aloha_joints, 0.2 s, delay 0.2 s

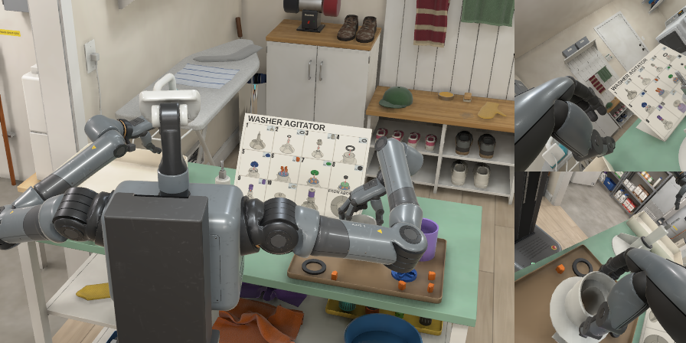R joints 6 74 9 97 113 -101 -78, 441 -441 136, 0 0 -100, -6 100 0, 73, tips 17 2 125, 28 92 127, 6 91 125, -13 41 59. L joints 25 60 -14 126 57 -44 17, 604 143 285, 46 -36 -81, -64 50 -58, 36, tips 17 -20 123, 26 -73 124, 6 -73 124, -15 -73 121. Torso joints 607. Base. Camera -1220 -272 1161, 88 7 -46, 8 -100 1
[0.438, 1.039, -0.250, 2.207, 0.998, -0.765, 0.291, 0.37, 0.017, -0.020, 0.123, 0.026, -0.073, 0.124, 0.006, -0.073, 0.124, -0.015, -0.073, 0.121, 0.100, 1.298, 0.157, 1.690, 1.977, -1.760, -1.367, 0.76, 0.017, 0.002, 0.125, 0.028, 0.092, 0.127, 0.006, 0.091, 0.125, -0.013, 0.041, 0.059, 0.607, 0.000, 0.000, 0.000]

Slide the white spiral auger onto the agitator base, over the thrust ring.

[0.436, 1.040, -0.249, 2.208, 0.999, -0.765, 0.290, 0.37, 0.017, -0.020, 0.123, 0.026, -0.073, 0.124, 0.006, -0.073, 0.124, -0.015, -0.073, 0.121, 0.279, 1.356, 0.126, 1.745, 2.069, -1.760, -1.130, 0.60, 0.018, 0.025, 0.124, 0.028, 0.086, 0.127, 0.006, 0.075, 0.123, -0.013, 0.041, 0.057, 0.607, 0.000, 0.000, 0.000]
